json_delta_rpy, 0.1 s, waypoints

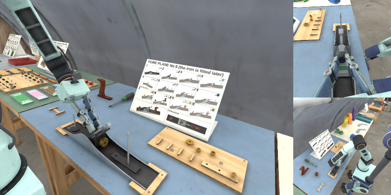R 328 58 88, 0 -71 -71, -98 -15 16, 21. Base. Camera 43 -379 423, 74 53 -41, 59 -80 4

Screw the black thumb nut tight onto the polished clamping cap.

{"arm": {"position": {"x": 0.0, "y": -0.1, "z": 0.2}, "rotation": {"roll": -0.1, "pitch": 0.5, "yaw": 0.5}, "grip": 0.00}, "base": {"forward": -0.2, "left": 0.4, "turn_left": 0.0}}
